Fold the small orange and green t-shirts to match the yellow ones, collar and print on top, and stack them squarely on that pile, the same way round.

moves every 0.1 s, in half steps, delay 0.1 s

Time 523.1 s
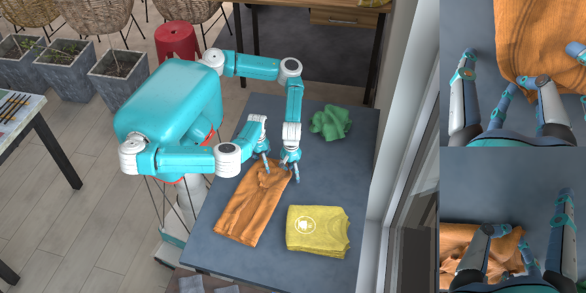C548 R502838533502600504596497529015t500484622i589500615m500513621r408500612e473761470 L534839519499600500404499471001t500517621i575500622m500503621r425500622e538772589

Rt500497500i506500495m500505501
Rt500501500i503500497
Rt500502500i503500497
hold
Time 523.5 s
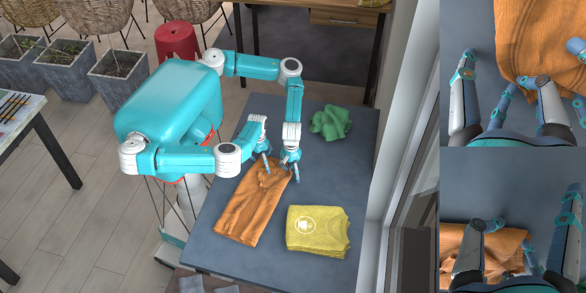C548 R503838533502600504596497529038t500474623i595500610m500525623r404500609e473761469 L534839519499600500404499471001t500517621i575500622m500503621r425500622e538772589

R499494503
R499488503503500501500
R501482502
R499478498503498501500
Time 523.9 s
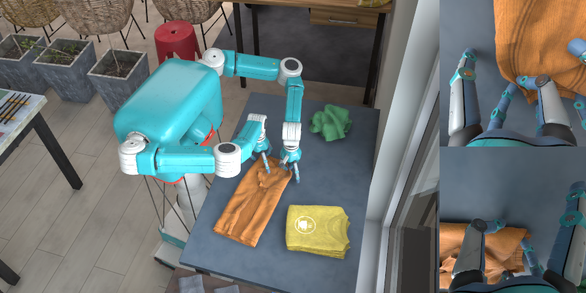C548 R502837534502600504596497529036t500475623i596500608m500525623r404500609e473761469 L534839519499600500404499471001t500517621i575500622m500503621r425500622e538772589

R498480494m500499500
R497482491
R497488492
R499494496
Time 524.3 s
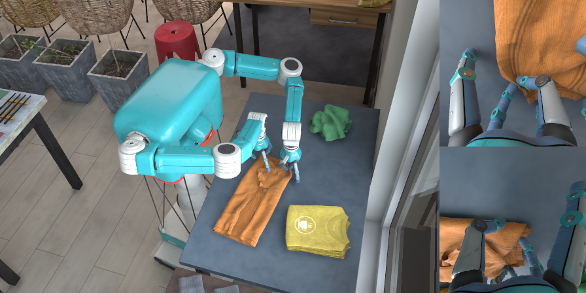C548 R502834533501600506595497530036t500475623i596500608m500525623r404500609e473759467 L534839519499600500404499471001t500517621i575500622m500503621r425500622e538772589

hold
R498498501
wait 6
R500500500
hold
hold
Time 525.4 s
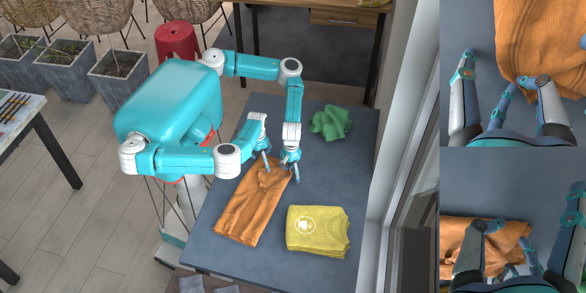C548 R502833532501600506595497530036t500475623i596500608m500524623r404500609e473759466 L534839519499600500404499471001t500517621i575500622m500503621r425500622e538772589

hold
R497504499498502501500t500501500m500498499
R499512496t500505498i498500502m500492497r501500500
R498516494498500501500t500502500i500500501m500499500r499500499
R498514494497500499500t500504499i499500501m500494498r500500499
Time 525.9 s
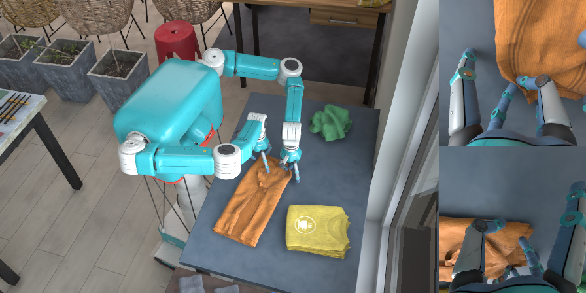C548 R502835532501600505596498529032t500477623i596500608m500522622r405500610e473760466 L534839519499600500404499471001t500517621i575500622m500503621r425500622e538772589

R499508496t500499501i500500499m500502501r498500498
Rm500502501r497500497
Ri503500497r497500497
R500498500i502500498
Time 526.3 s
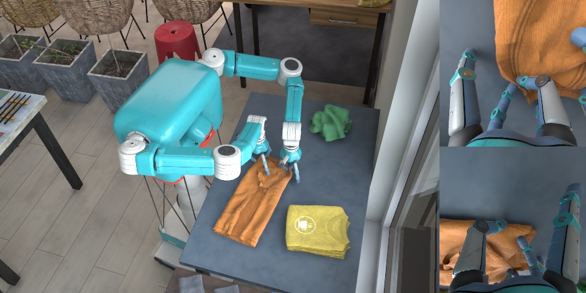C548 R502837531502600504596497529030t500478623i593500611m500521623r407500611e473761466 L534839519499600500404499471001t500517621i575500622m500503621r425500622e538772589

Ri502500498
R500500500
R500502500i502500498
R501504502i502500498
R499504503i502500498
R498504501i504500496
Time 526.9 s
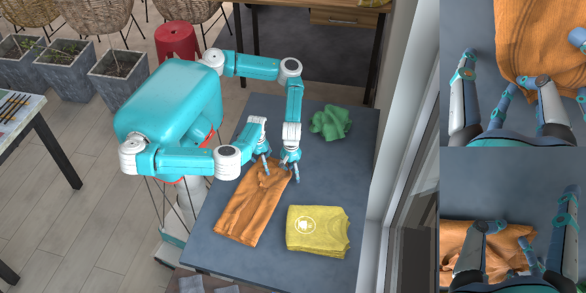C548 R502838531502600504596497529031t500478623i592500612m500522623r407500612e473761467 L534839519499600500404499471001t500517621i575500622m500503621r425500622e538772589

R500504500
R500504500
Rm500501501
Rm500502501
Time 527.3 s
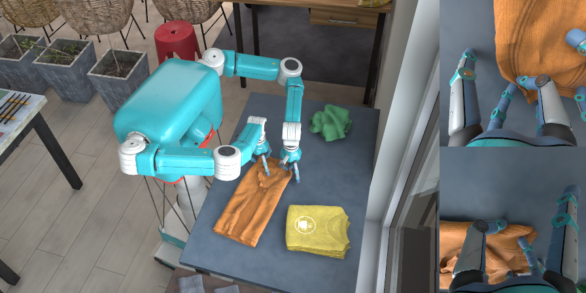C548 R502838531502600504596497529030t500478623i592500612m500522622r407500612e473762467 L534839519499600500404499471001t500517621i575500622m500503621r425500622e538772589

R498504501499500503500
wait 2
Rt500504500m500499501
Rt500505500m500498501
Rt500505500m500497501
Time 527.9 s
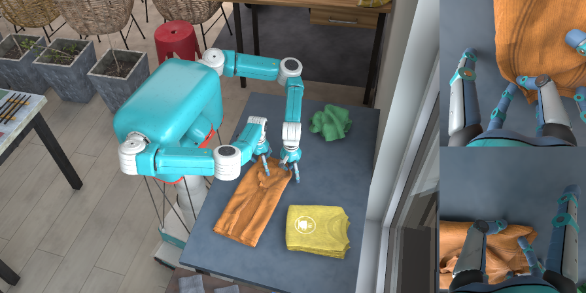C548 R502839531502600504596498529028t500479623i592500612m500521622r407500612e473762467 L534839519499600500404499471001t500517621i575500622m500503621r425500622e538772589

R497502499t500505500
Rt500505500m500497501
Rt500505500m500497501
Rt500505500m500497501
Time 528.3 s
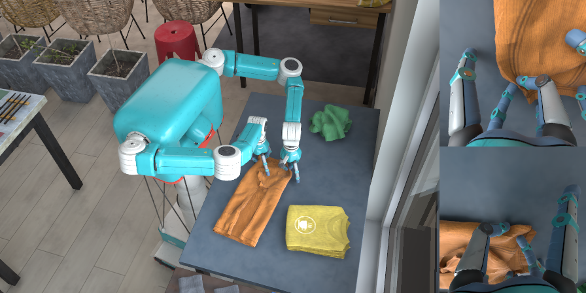C548 R502838531501600504596498529019t500485623i592500612m500518622r407500612e473762467 L534839519499600500404499471001t500517621i575500622m500503621r425500622e538772589

R498504501t500505500m500497501
Rt500505500m500497501
Rt500506500m500499501
R496504499t500506500m500502501
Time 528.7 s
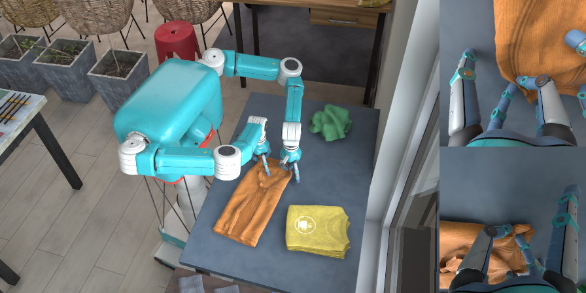C548 R502838531502600504596498529010t500491624i592500612m500514622r407500612e473762467 L534839519499600500404499471001t500517621i575500622m500503621r425500622e538772589

Rt500506499
Rt500507499
R497502499t500507499
Rt500512492i503500498m500485492r498500498
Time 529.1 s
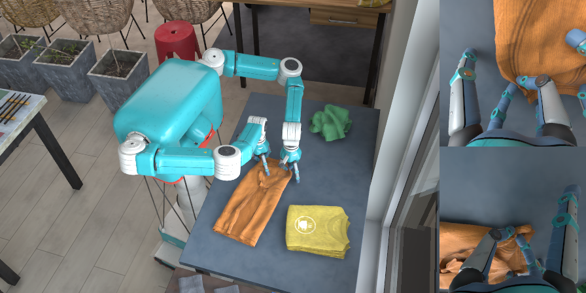C548 R502838531501600504596498529005t500497624i592500612m500515622r407500612e473762467 L534839519499600500404499471001t500517621i575500622m500503621r425500622e538772589

R498504501t500522481i501500500m500469478r500500499
Rt500528472i497500502m500460465r503500502
Ri494500504r504500503
R498502501500500500500t500527474i494500504m500462467r504500503
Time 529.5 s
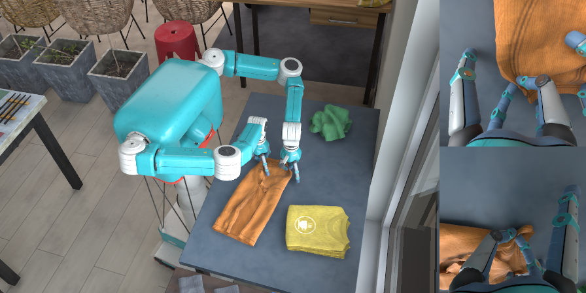C548 R502839531501600503596498529000t500500622i590500614m500513621r411500615e473762467 L534839519499600500404499471001t500517621i575500622m500503621r425500622e538772589

Ri497500502
Rr502500501
hold
R498504501i502500499r502500501
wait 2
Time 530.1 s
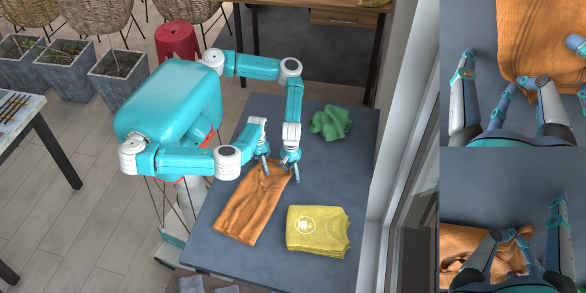C548 R502839531502600503596497529000t500500622i583500619m500513621r415500617e473762467 L534839519499600500404499471001t500517621i575500622m500503621r425500622e538772589

R498502501
hold
R498504501
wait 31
R499496503503500501500 L501498504
R499486504504500501500 L502488506
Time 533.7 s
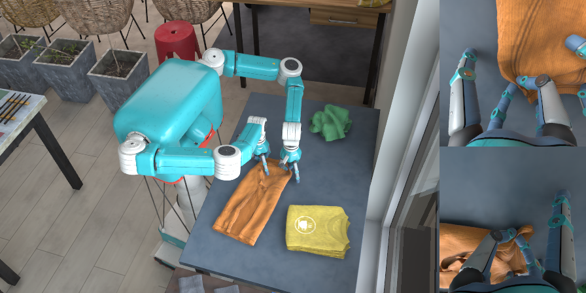C548 R502839531502600503596497529000t500500622i585500618m500513621r415500617e473762467 L534839519499600500404499471001t500517621i575500622m500503621r425500622e538772589

R501472508506500500500 L503474509
R502462512508500499500m500463467 L504462511
R503456514510500499500 L503456516499498498500
R502456518509500497500 L505456520
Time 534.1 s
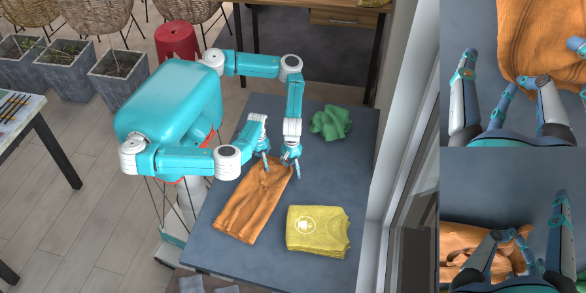C548 R502833533502600508596496529000t500500622i585500618m500512621r419500620e473760466 L535833521500600500404500471001t500517621i575500622m500503621r425500622e539769591

R506458523511500496500 L508456525
R507458527511500496500 L508458529
R507458527511500496500 L507460527502500499500
R506458523511500496500 L506458523
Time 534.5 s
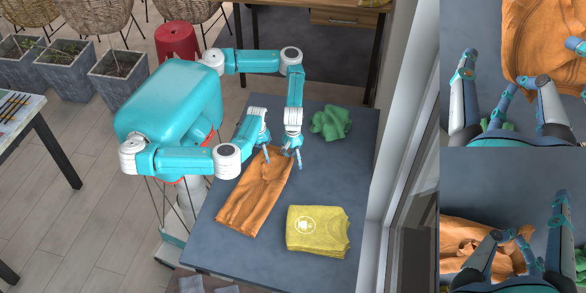C548 R504824538505599516596491528000t500500622i585500618m500513621r419500620e473757465 L536824526500600500405500470001t500517621i575500622m500503621r425500622e540764597

R502458512509500497500 L503456516
R498456505506500498500e499476492 L500456506
R497454503e498470494 L498456501
R499456503 L496456501
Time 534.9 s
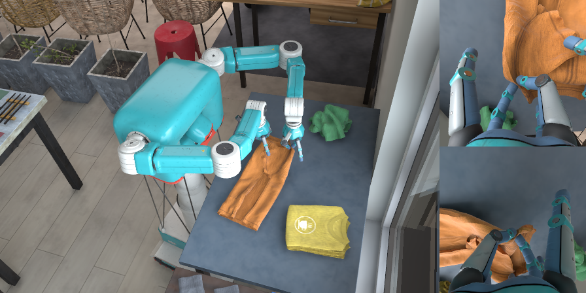C548 R505815540507597521595488527000t500500622i585500618m500513621r419500620e473754464 L537815529500600500405500470001t500517621i575500622m500503621r425500622e540758600

R496466501 L496464501
R496476499 L496476501
R498486501 L498486501
hold
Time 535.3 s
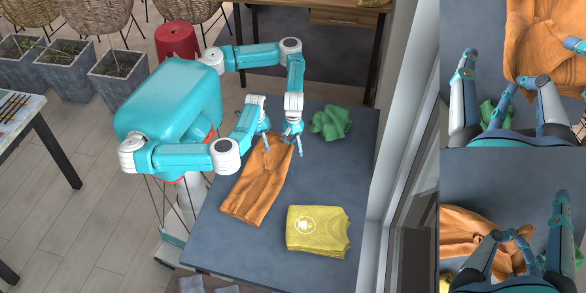C548 R504809540507597522595488527000t500500622i585500618m500513621r419500620e473749463 L537809529500600500405500470001t500517621i575500622m500503621r425500622e540754600

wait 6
R498496501
R497496499 L497496499
R496494493498500501500 L496494493500502500500
R492494488496500501500 L491492486
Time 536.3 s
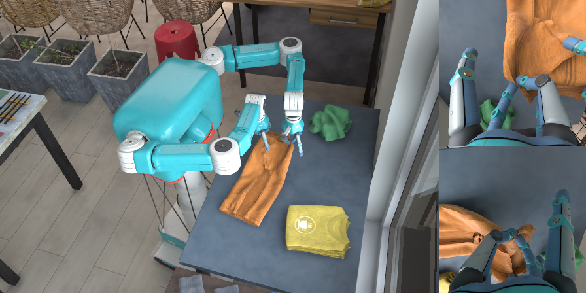C548 R504809540506597521595488528000t500500622i585500618m500513621r419500620e473749463 L537809528500600500405500470001t500517621i575500622m500503621r425500622e540754600

R489492485494502502500 L487492479
R487492479491502503500 L483492474500502500500
R483490474488502502500 L481490470
R481490470488502502500 L478490465500504500500
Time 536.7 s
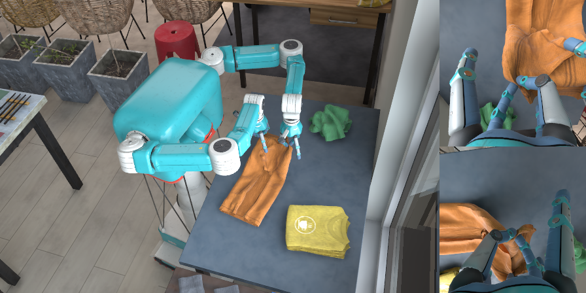C548 R502808536505599516596491527000t500500622i585500618m500513621r419500620e472747462 L534808523500600500404500472001t500517621i575500622m500503621r425500622e540754596

R480492465487502505500 L473490458498504501500
R476494462487502505500 L472492455498504501500
R474496460489502504500 L471494453
R474496460491504503500 L471496453500504500500
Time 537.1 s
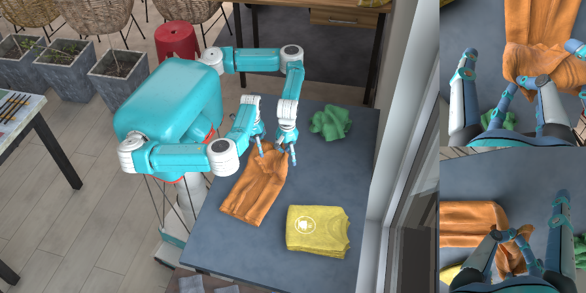C548 R497806528502600507596496526000t500500622i585500618m500512621r419500620e472744458 L529806514500600500403500474001t500517621i575500622m500503621r425500622e540754587

R473498458492504503500 L471498451
R473500458 L471500451499502498500
R473502458496502501500e487492462 L469500453499502498500
R473502458494504502500e487488468 L469502453500504500500
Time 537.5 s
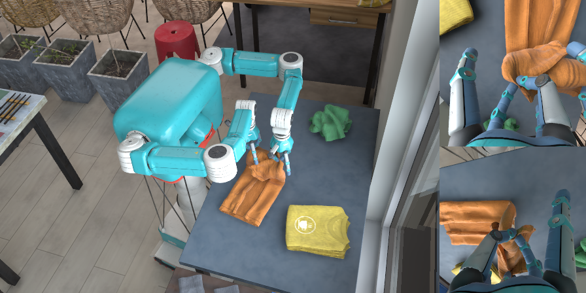C548 R492807519501600502597498524000t500500622i585500618m500512621r419500620e470743451 L523807503500600500403500476001t500517621i575500622m500503621r425500622e538754575

R474502460 L470502455498504501500
R476506460496502501500 L470506455
R475510458497502503500 L471508453496502501500
R473514458497504503500 L472514455496504501500
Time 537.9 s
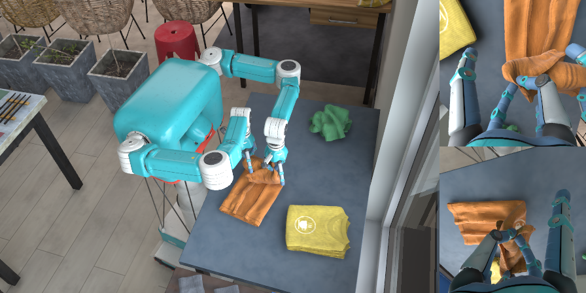C548 R486808510500600499597500522000t500500622i585500618m500512621r419500620e466741443 L517808493500600499402499478001t500517621i575500622m500503621r425500622e534755565

R474518460496504501500 L473518457496504501500
R474522462496502501500 L471522457496502501500
R476524460494502502500 L471524459494502502500
R476526460495502504500 L471524459494502502500
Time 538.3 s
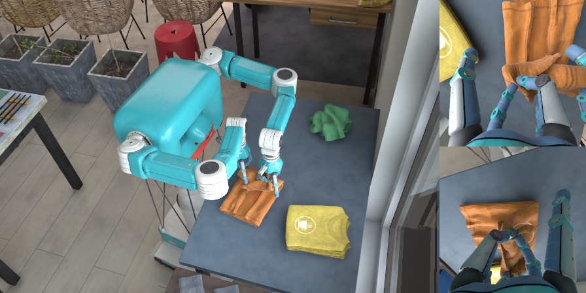C548 R481813501498600497598502520000t500500622i585500618m500512621r419500620e463743436 L511813483498600497402498480001t500517621i575500622m500503621r425500622e530758556

R474526462495502504500 L474524460495502504500
R475526464492500503500 L474526460493502504500
R475528464492500503500 L474528462492500503500
R477530463493500504500 L473528465492500503500
